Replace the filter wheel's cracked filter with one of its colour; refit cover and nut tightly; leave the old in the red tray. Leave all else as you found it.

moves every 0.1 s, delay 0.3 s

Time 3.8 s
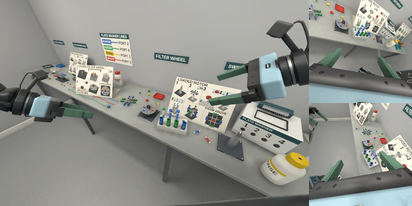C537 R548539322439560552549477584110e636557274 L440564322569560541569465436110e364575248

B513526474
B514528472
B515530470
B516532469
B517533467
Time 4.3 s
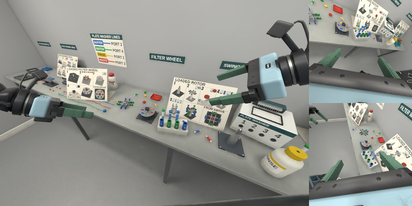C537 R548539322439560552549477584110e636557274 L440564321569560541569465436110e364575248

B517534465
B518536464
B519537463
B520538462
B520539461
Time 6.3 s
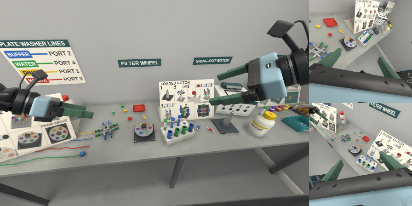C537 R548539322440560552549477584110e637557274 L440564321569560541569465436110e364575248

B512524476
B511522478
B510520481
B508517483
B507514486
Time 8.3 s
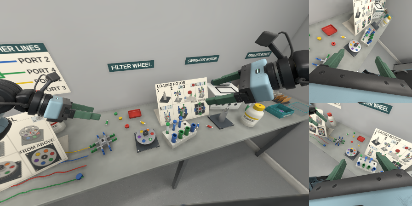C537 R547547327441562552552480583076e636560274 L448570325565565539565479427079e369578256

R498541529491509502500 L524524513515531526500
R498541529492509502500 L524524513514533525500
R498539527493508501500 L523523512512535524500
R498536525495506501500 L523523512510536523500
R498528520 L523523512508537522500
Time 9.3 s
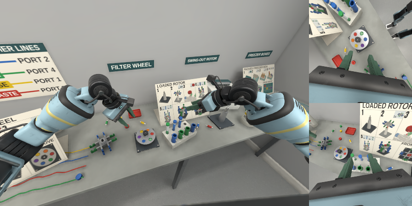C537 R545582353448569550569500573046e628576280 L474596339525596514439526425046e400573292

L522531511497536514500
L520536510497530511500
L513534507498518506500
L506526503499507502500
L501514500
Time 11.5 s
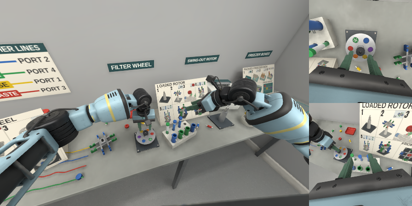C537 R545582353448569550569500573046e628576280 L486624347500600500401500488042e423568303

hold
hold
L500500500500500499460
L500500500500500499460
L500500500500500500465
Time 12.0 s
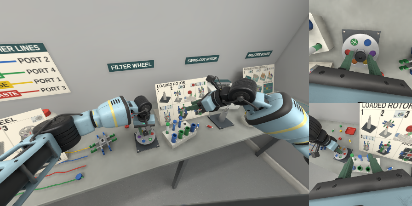C537 R545582353448569550569500573046e628576280 L486631348500600500401500488042e424571302

hold
L499500500500498500500
L499500500500488500500
L499499500500475500500
L499499500499460500500
L499499500499449501500
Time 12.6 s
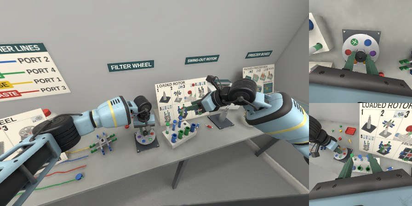C537 R545582353448569550569500573046e628576280 L486631347500600500402500482030e424571302

L499499500499444501500
L499499500498444501500
L499499500498444501500
L499499500498444500500
L499499501499444500500
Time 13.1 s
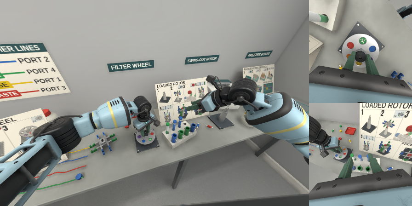C537 R545582353448569550569500573046e628576280 L486631347500600501443501418030e424574301

L499498501498444500500
L499498501498443500500
L499498501498444500500
L499498501498444500500
L499498501498444500500e504510497
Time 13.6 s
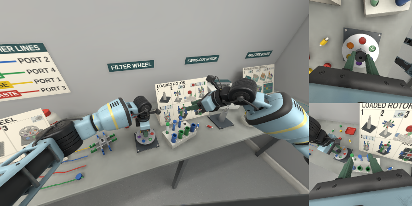C537 R545582353448569550569500573046e628576280 L486631347500600501541501409030e425577300

L499498501499443500500
L499498501499443500500
L498497502499444500500
L498497502499444500500
L498497502499444500500
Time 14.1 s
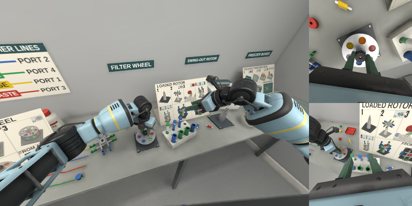C537 R545582352448569550569500573046e628576280 L486631347500600500599500489030e426582298

L498497502499444500500
L498497502499444500500e507511495
L498497502499444501500
L498496502499443501500
L497496502499447501500
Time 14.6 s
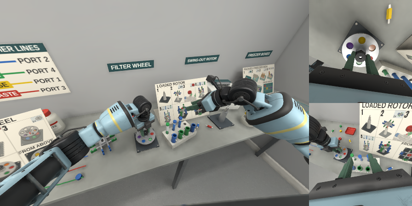C537 R545582352448569550569500573046e628576280 L486631347501600500561500579030e429587296

L497496502499466501500
hold
hold
hold
L499500500500500500500
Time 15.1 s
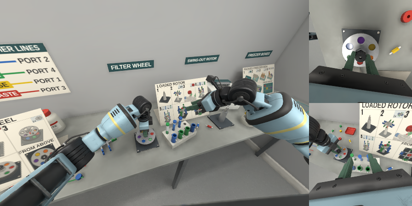C537 R545582353448569550569500573046e628576280 L487631347500600500485500599030e431592294

hold
hold
hold
L500500500500500500500
hold
hold
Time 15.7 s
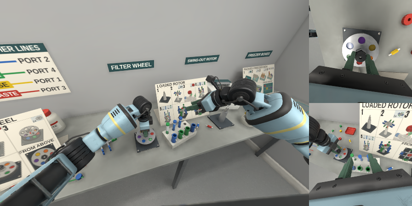C537 R545582353448569549569500573046e628576280 L487631347500600501484499599030e432592294

hold
L500500500500500500510
L500500500500500500509
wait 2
L500499500500506500500
L499498501500525500500
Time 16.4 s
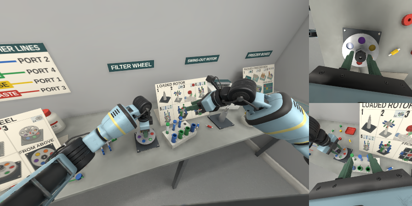C537 R545582353448569549569500573046e628576280 L487631347500600501483499599039e432592294

L498497502500544500500
L498498501501553500500
L500499500501555500500
L501500500501555500500
L500500500501555500500
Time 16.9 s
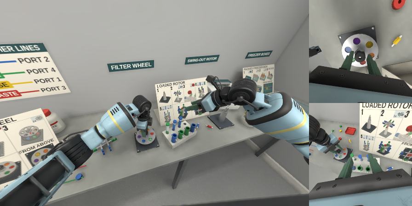C537 R545582353448569550569500573046e628576280 L486630347500600500537500593039e429588296

L500500500501555500500
L501500500501555500500
L501500500500555499500
L500500500500555500500
L500500500501555500500e497494501
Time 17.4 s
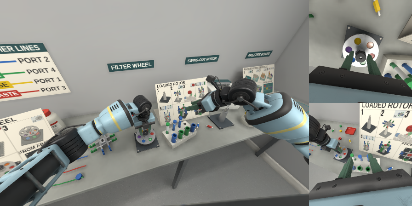C537 R545582353448569550569500573046e628576280 L486630348500600500600500508039e427582298

L500500500501555499500
L500500499501554499500
L500500499501554499500
L500500500501555500500
L500500500501555500500
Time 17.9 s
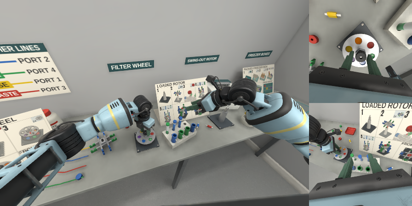C537 R545582353448569550569500573046e628576280 L486630348500600500568500426039e425578300

L500500500501555500500
L500500500500555499500
L500500500500555500500
L500500500501555500500
L501500500501555499500
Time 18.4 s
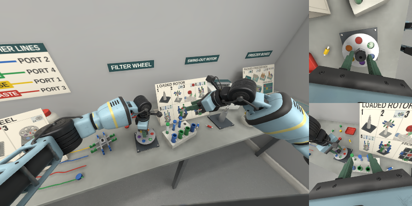C537 R545582353448569550569500573046e628576280 L486630348500600500473500404039e424573301

L500501500501554499500
L500500500501554500500
L500500499500550500500
L500500500500531500500
hold
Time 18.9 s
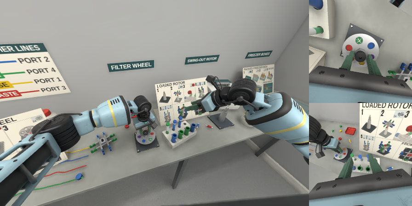C537 R545582353448569550569500573046e628576280 L486630348500600500404500471039e424570302

hold
L500500500500499500461
hold
L500500500500500500500
hold
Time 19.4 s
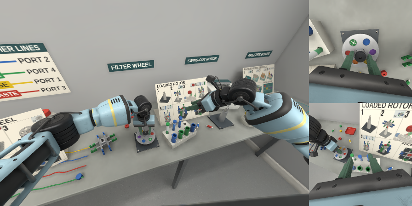C537 R545582353448569550569500573046e628576280 L486630348500600500400500498035e424569302

L500500500500495500500
L500500500500474500500e500506498
L499499500499454500500
L499499500499445500500
L499499500499444501500
L499499500499443501500
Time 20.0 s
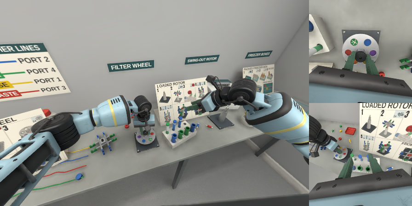C537 R545582353448569550569500573046e628576280 L486631348500600500404500473030e424571302

L499499500499443501500
L499499500499443501500
L499499500498443500500
L499498500498443500500
L499498500498443501500e503509498
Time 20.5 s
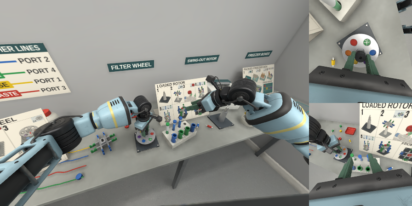C537 R545582353448569550569500573046e628576280 L486631348500600501474501403030e424574301

L499498501498443501500
L499498501498443500500
L499498501499443500500
L499498501499443500500
L499498501498443500500
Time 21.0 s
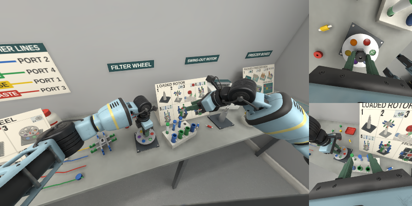C537 R545582353448569550569500573046e628576280 L486630347500600500578500437030e425578300

L499498501498443500500
L499497501499443500500
L499497501499443500500e505511495
L498497501499443500500
L498497502499443500500
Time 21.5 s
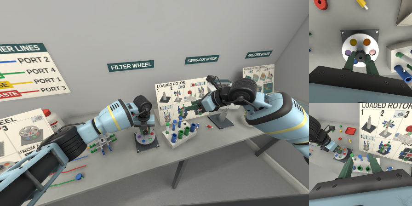C537 R545582353448569550569500573046e628576280 L486630347500600500597500526030e427583298

L498497502499443500500
L498497502499442500500
L498496502499442501500
L498496502499448501500
L498496502499469501500
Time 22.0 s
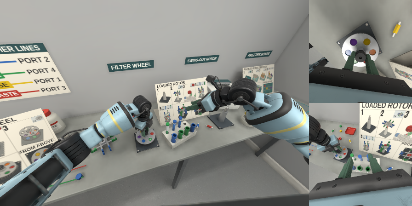C537 R545582353448569550569500573046e628576280 L486630347501600500526500597030e430589296

L498497502499489501500
hold
hold
L500500500500500500500
hold
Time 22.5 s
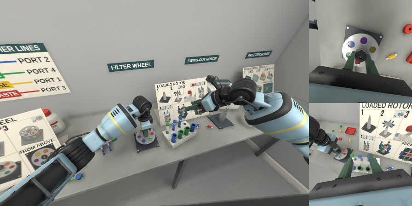C537 R545582353448569550569500573046e628576280 L487630347500600500467500594030e432592294

hold
hold
L499500500500501500510
L499500500500500500509
L500500500500500500500
hold
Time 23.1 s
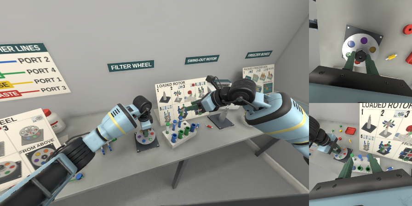C537 R545582353448569549569500573046e628576280 L487631347500600501467500594034e432592294

L501500500500503500500
L500498501500521500500
L499497502500543500500
L498497501501554500500
L499499500501556500500
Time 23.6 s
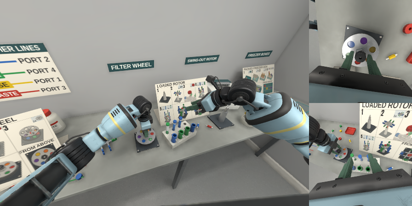C537 R545582353448569549569500573046e628576280 L487630347500600500478500598039e431591295

L500500500501557500500
L501500500501557500500
L501500500501557500500
L500500499500557499500
L500500500500557499500
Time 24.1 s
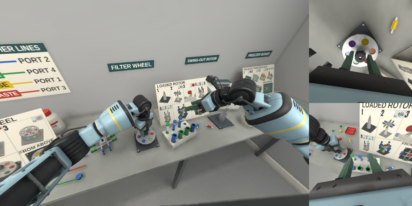C537 R545582353448569550569500573046e628576280 L486630348500600500572500569039e428584298

L500500500501557500500
L500500500501557500500
L500499500501556499500e498495502
L501500500501557499500
L500500499501557499500
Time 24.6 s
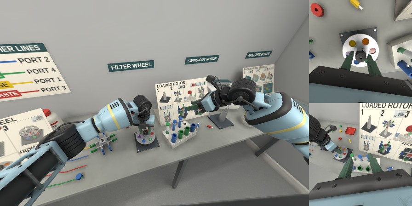C537 R545582353448569550569500573046e628576280 L486630348500600500596500472039e426578300

L500500500501557500500
L500500500501556500500
L500500500501557500500
L500500500501557499500
L500500500500557499500
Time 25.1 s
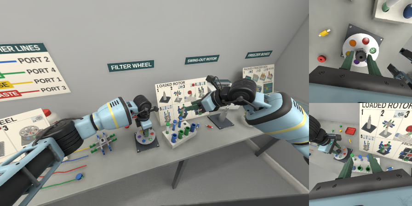C537 R545582353448569550569500573046e628576280 L486630348500600500524500403039e425575301

L500500500500556500500
L500500500501556500500
L500501500501557499500
L500500500501557499500
L500500500501554500500
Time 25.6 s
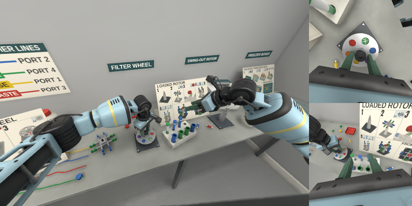C537 R545582353448569550569500573046e628576280 L486630348500600500428500430039e424571302

L500500499500536500500
L501500500500514500500
L500500500
L500500500500500500461
hold
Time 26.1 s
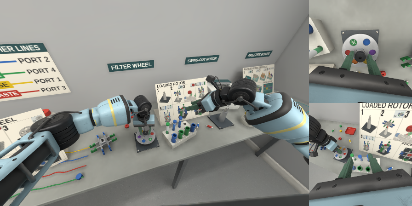C537 R545582353448569550569500573046e628576280 L486630348500600500400500497039e424569302

hold
hold
L499500500500497500500
L499500500500479500500
L499499500499457500500
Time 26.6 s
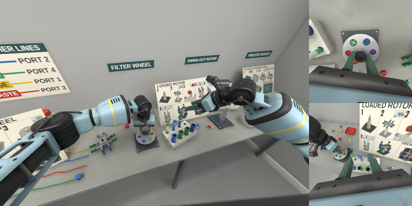C537 R545582353448569550569500573046e628576280 L486630348500600500400500497031e424569302

L499499500499446501500e501508498
L499499500499443501500
L499499500499443501500
L499499500499443501500
L499499500498443500500
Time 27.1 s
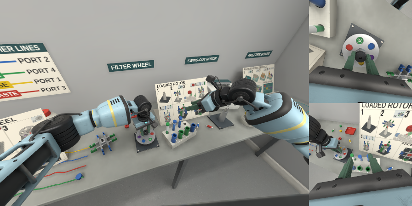C537 R545582353448569550569500573046e628576280 L486630347500600501435501424031e424572302

L499499500498443500500
L499498500498443501500
L499498500498443501500
L499498501498443500500
L499498501499443500500
